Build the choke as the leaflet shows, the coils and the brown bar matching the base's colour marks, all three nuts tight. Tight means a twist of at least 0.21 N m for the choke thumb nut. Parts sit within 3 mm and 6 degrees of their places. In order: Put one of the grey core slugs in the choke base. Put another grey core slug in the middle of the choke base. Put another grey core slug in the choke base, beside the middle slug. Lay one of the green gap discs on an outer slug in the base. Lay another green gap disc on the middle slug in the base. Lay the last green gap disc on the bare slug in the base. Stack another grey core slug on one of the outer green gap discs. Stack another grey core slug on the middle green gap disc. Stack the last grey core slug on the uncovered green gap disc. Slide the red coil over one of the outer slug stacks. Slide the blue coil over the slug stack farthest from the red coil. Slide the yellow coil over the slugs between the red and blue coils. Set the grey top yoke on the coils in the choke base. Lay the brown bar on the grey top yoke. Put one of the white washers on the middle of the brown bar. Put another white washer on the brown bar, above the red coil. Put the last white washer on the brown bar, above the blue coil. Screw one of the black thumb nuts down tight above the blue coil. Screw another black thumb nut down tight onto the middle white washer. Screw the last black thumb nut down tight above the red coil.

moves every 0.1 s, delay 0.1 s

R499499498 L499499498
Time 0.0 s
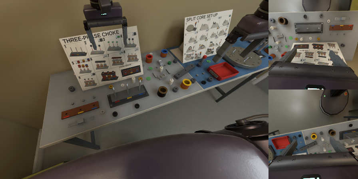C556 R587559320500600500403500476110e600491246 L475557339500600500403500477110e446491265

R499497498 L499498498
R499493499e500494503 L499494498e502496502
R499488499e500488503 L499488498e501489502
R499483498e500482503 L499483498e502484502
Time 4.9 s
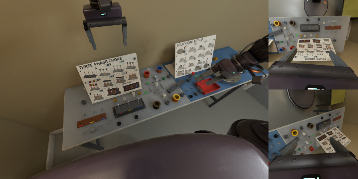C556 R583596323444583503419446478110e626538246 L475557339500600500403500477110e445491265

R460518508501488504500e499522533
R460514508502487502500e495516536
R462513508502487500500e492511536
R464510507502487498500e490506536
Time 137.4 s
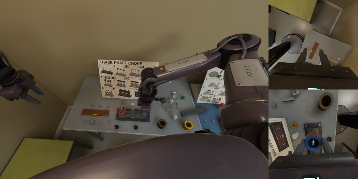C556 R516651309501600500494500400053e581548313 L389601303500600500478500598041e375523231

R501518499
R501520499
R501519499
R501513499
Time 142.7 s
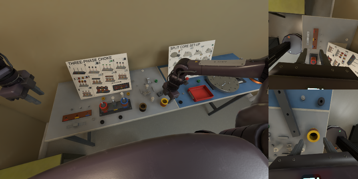C556 R557657333500600500537500407066e608549295 L389602303500600500478500598041e374524231

R499530500
R500523500e494514505
R500513499e497510502
R501505498e498506501
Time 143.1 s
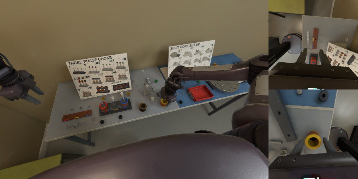C556 R557669333500600500537500407066e604554298 L389601303500600500478500598041e374524231

hold
hold
hold
R500499500500500500477
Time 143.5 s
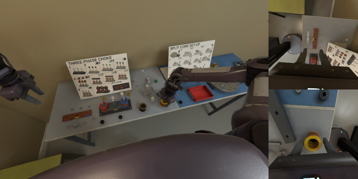C556 R557671333500600500537500407066e604556298 L389602303500600500478500598041e374524231

hold
hold
hold
hold
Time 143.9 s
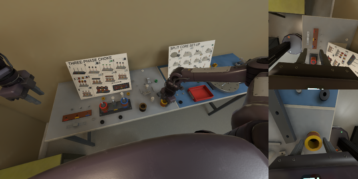C556 R557671333500600500537500407056e604556298 L389602303500600500478500598041e374524231

hold
R500498499
R500488499
R500475499
R500461499
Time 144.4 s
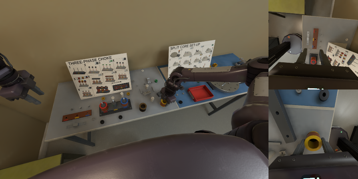C556 R557669333500600500537500407053e605555297 L389602303500600500478500598041e374524231

R497452498
R484455497
R470463497500501500500e487487513 Le501499503
R458475496500502500500e475491523
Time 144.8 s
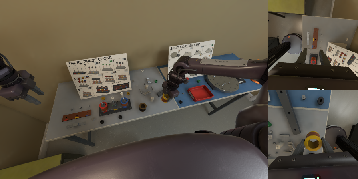C556 R554651333500600500537500407053e608550294 L389601303500600500478500598041e374524231

R452484496500502499500e468495528
R449488495500502500500e464496528
R449488494500502501500
R450488494500502501500
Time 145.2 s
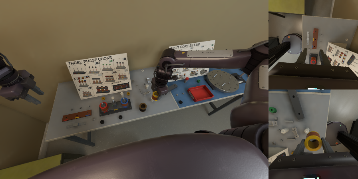C556 R534642332500600500534500406053e597546305 L389602303500600500478500598041e374524231

R450488494500502500500e455488522
R450488495500503500500e450480519
R450488496e448483515
R449490495500502500500e451490511
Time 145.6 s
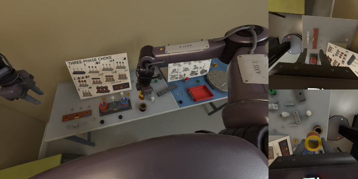C556 R511637330500600500530500405053e577541314 L389601303500600500478500598041e374524231

R450493495500503501500e452497508
R450495495e450494504
R450497495500502501500e447495500
R451498495501503500500e449502497
